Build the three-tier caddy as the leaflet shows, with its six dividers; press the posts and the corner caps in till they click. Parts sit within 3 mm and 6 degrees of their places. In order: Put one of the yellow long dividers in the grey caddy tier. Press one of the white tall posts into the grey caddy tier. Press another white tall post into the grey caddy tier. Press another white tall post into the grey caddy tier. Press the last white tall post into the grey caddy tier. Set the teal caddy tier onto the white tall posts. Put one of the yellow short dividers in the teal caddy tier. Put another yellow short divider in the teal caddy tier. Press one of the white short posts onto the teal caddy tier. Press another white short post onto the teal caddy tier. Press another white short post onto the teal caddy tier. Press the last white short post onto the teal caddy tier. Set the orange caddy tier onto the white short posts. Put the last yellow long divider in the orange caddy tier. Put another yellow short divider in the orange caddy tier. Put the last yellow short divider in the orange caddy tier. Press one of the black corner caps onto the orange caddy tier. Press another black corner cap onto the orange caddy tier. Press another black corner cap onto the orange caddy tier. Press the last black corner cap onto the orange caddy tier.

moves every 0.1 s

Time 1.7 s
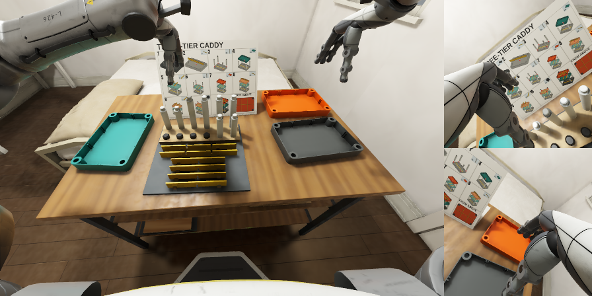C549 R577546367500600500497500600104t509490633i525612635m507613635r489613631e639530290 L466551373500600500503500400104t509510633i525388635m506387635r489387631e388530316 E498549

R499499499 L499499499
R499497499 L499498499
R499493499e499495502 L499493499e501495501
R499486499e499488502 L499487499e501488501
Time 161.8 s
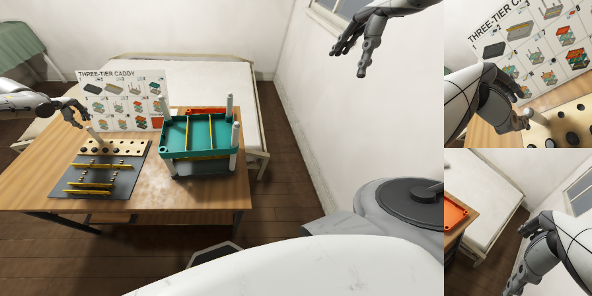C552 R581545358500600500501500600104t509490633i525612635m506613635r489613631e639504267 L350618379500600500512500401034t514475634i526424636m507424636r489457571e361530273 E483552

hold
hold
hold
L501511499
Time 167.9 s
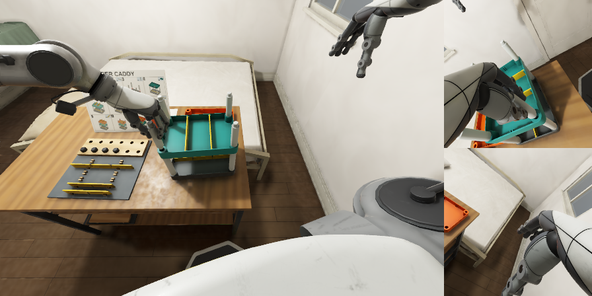C552 R581545358500600500501500600104t509490633i525612635m506613635r489613631e639504268 L449586333500600500402500480014t516463636i527433636m507431636r489457571e364512271 E483552

L498506499
L500508499
L500509498
L499507498
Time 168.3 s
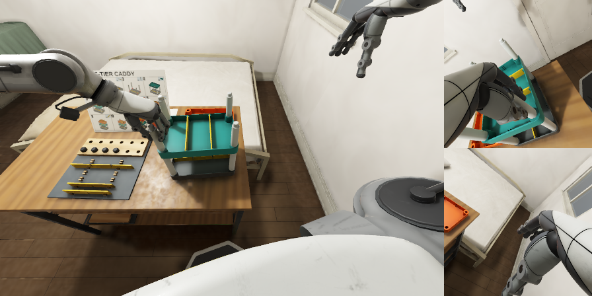C552 R581545358500600500501500600104t509490633i525612635m506613635r489613631e639504268 L448590333501600500402501480014t516463636i527433636m507431636r489457571e364514271 E483552

hold
hold
hold
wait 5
L499504499
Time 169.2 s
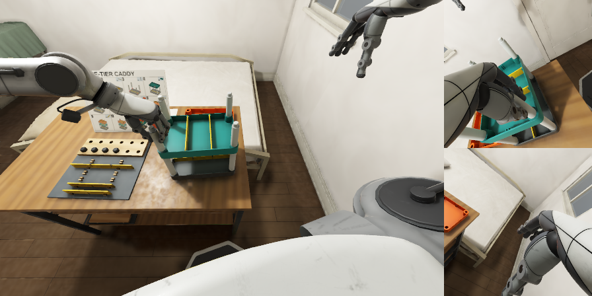C552 R581545358500600500501500600104t509490633i525612635m506613635r489613631e639504268 L448591333501600500402501480014t516463636i527433636m507431636r489457571e364515271 E483552

L499509499
L499511498e501503504
L499513498
L498513499499500500500
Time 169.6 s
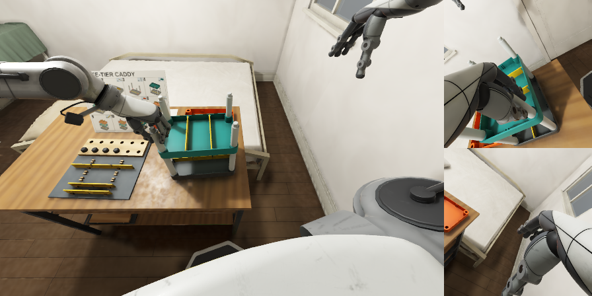C552 R581545359500600500501500600104t509490633i525612635m506613635r489613631e639504269 L448592334501600501402502480014t516463636i527433636m507432636r489457571e364515272 E483552

L498511499
L498506499
L498501498
L499500498
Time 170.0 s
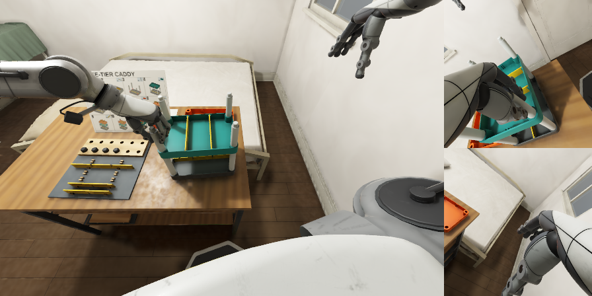C552 R581545359500600500501500600104t509490633i525612635m506613635r489613631e639504269 L448592333502600500402501480014t516462636i527433636m507431636r489457571e364515272 E483552

hold
hold
hold
hold
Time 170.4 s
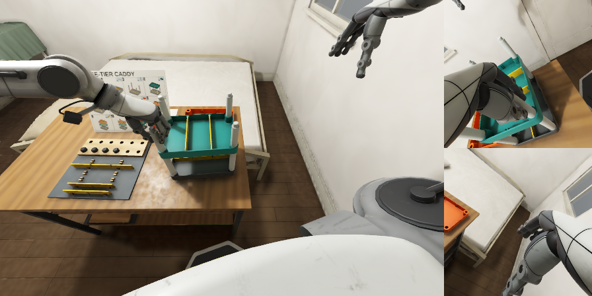C552 R581545358500600500501500600104t509490633i525612635m506613635r489613631e639504268 L448592333501600500402501480014t516462636i527433636m507431636r489457571e364515271 E483552

Rr500498500
Rr499479500
Ri501500500r499445485
Rr500438458
Rr501458444
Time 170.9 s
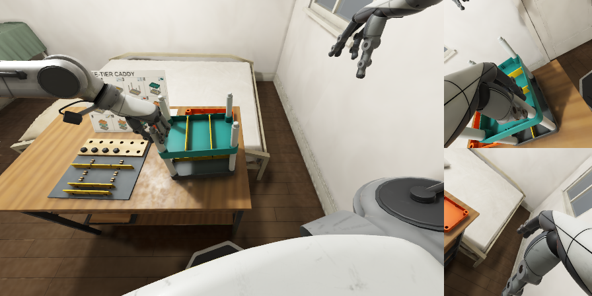C552 R581545358500600500501500600104t509490633i526612635m506613635r488557614e639504268 L448592333501600500402501480014t516462636i527433636m507431636r489457571e364515271 E483552

Rr502486458
Rr501498482
Rr501500495
R498501499500501500500t501504501i500498501m500498500r500500498 Lt502491497i498512496m500511496
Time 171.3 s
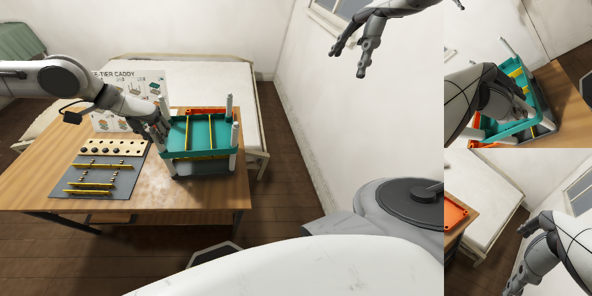C552 R581545358500600500501500600104t509490633i526612635m506613635r489543573e639504268 L448592333501600500402501480014t516462636i527433636m507431636r489457571e364515271 E483552

R492509505498507500500t501507501i500494501m500495500 Lt501497499i499504499m500504499
R485519512496513500500t501509500i500491500m500492500 Lt500499500i500499500m500499500
R478529518495517501500t502510500i500492499m500490500 Lt500499500
R474535522495519501500t502510500m500489500 L498499499i500498500m500499500
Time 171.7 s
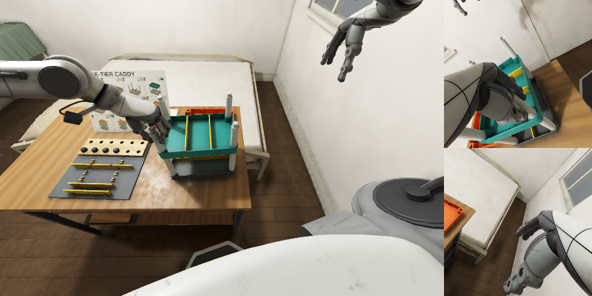C552 R576552363499600495516505599086t510500634i526601636m506604635r489543571e639512284 L448592333501600500402501480018t516465636i527431636m507430636r489457571e364515272 E483552

R472539523495520501500t502510500i500495499m500489500 L499487499t500500499m500499500
R471540523495519501500t502510500i500493500m500489500 L499473499t500502500i500497500m500497500
R471540522495519501500t502511500i500490500m500490500 L500461498t499506498i499495499m500494499e502484492
R472540522496519501500t502510500i500490500m500490500 L499456498500498500500t499510498i499492499m500492499e503481491
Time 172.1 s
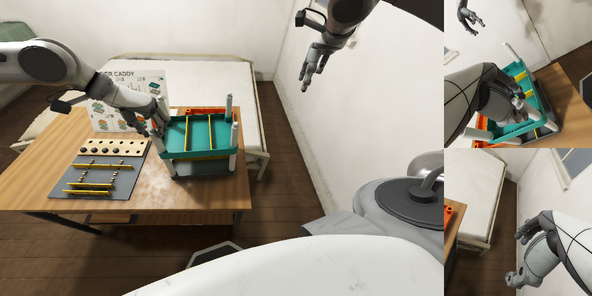C552 R565569372494599488542513590062t512513634i526593635m506590635r489543571e631531311 L448583333501600500402501480024t516467636i527428636m507426636r489457571e364511268 E483552

R472540522496519501500t502510500i500489500m500489500e467530546 L494461501500492500500i499493499m500492499e502482489
R471540523496519502500t501509500i500489500m500489500e467521539 L488469506500486500500i499497500m500496500e500484486
R471540523496518503500t501508500i500489500m500489500e466514535 L482475510500483500500t500501500i500501500m500499500
R472540523497518503500t501508500i500489500m500489500e467514531 L478477513500482500500i500503500m500502500
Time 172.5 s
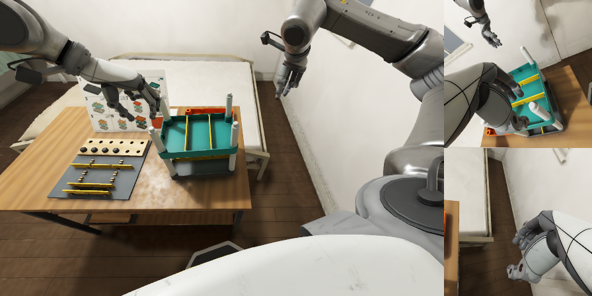C552 R554585382487598484564521574037t514525634i526579635m506576635r489543571e619540327 L444569335501600500407501463038t514475634i526422636m507419635r489457571e364503262 E483552

R473540522497519504500t501508500i500490500m500495500e467521529 L476479514500482500500m500503500
R473540522497519504500t500502500i500495500m500495500e467526526 L475479515500482501500m500503500
R473541522498519504500t500503500i500496500 L475480515500482501500m500503500
R473540522498519504500t500502499m500498499 L476480515500482501500
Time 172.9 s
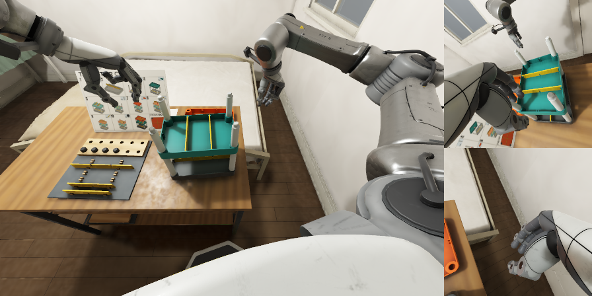C552 R542602392477596484580528553023t515530634i526570635m506569636r489543571e606550338 L434561342501600500419501441035t514475634i526424635m507423635r489457571e364499256 E483552

R473540522499519505500t501514496i499493498m500493497r500500498 L476480514501482500500
R473540522499519505500t500501500i500499500m501500500r500500501 L476479515501482501500
R473540522499519505500t500503500i500498500m500499500r500501500 L477481513500484501500
R473540522500519506500t500509497i499494498m500495498r500501498 L481483511500486501500
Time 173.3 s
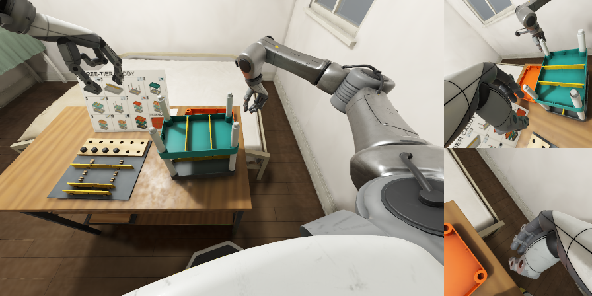C552 R531619402467594488589535529014t516536633i525567635m507566635r489544571e591561345 L424553349501600500437500423034t514475634i526424635m507424635r489457571e364496253 E483552

R474541521500519506500t499497501i500501500m500501501r500499500 L489490506501491500500
R475540520500518505500m500504502r500499501 L496495502
R478536517501516505500
R483528513502512504500m500502500
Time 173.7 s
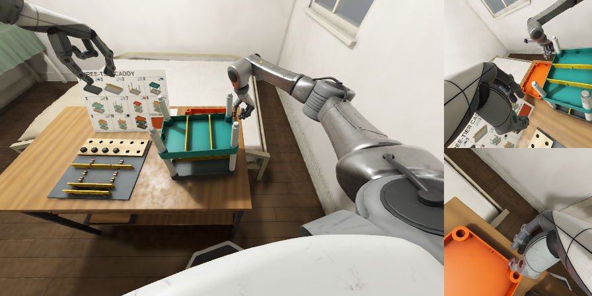C552 R520635410458591496591542505017t516534634i525567635m507568636r489543571e576570347 L421550350501600500443501418034t514475634i526424635m507424635r489457571e365495252 E483552

R492516507501507502500
hold
R500499500
hold
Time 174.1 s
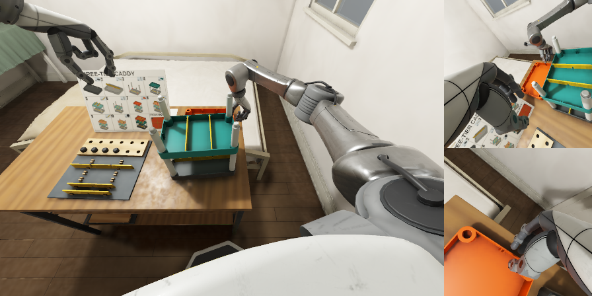C552 R518640413457590499590543500018t516533634i525567635m507568635r489543571e573572348 L421550350501600501443501418034t514475634i526424635m507424635r489457571e364495252 E483552

R500499499
hold
L501500499
hold
hold
L501499499
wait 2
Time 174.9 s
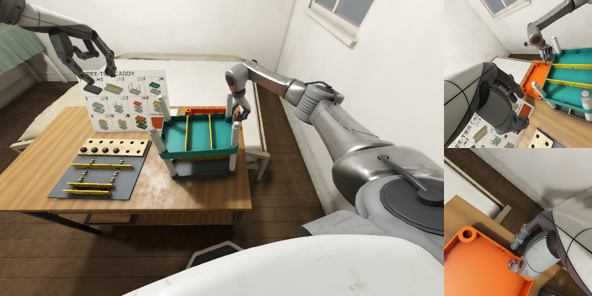C552 R518640413457590499590543500018t516533634i525567635m507568635r489543571e573572348 L422550351501600501443501418034t514475634i526424635m507424635r489457571e365495252 E483552

R502509499
R503520498501500500500
R503526498
R501523499
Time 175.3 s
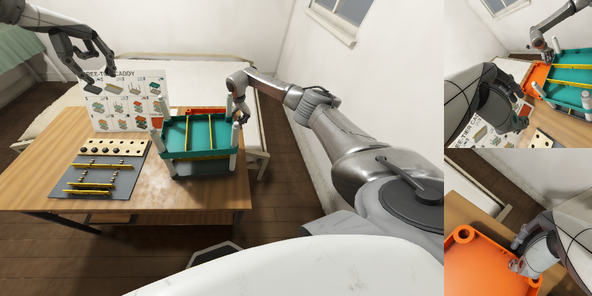C552 R519648413457590500590543500018t516533634i525567635m507568635r489543571e572575347 L422550351501600501443501418034t514475634i526424635m507424635r489457571e365495252 E483552

R500514499
hold
hold
hold
hold
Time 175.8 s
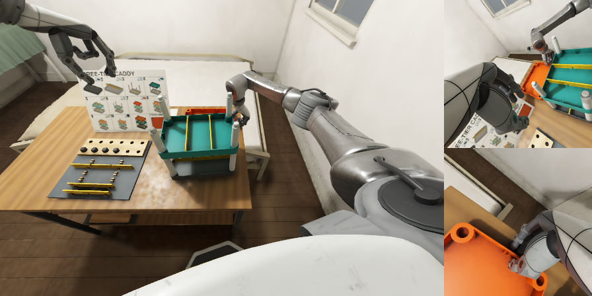C552 R518650413457590500590543501018t516533634i525567635m507568635r489543571e571577347 L422550351501600501443501418034t514475634i526424635m507424635r489457571e365495252 E483552

R501499499
R502499499
hold
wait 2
Rt501503500i500498500m500497500
